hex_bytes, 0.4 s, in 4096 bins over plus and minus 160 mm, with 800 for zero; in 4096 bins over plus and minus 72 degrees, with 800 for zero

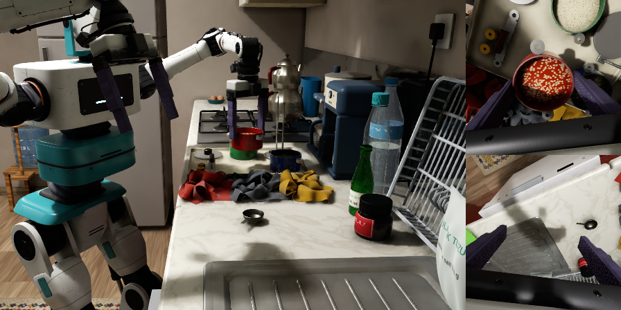R -162 176 820, 32 93 -19, 50 0 87, 128. L 47 319 1290, 0 100 -1, 80 0 60, 101. Base. Camera 446, 0 29 96, 100 0 0

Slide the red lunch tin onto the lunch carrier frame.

8008008008008008000008CC9245B57FF7FE8B94AD800800800
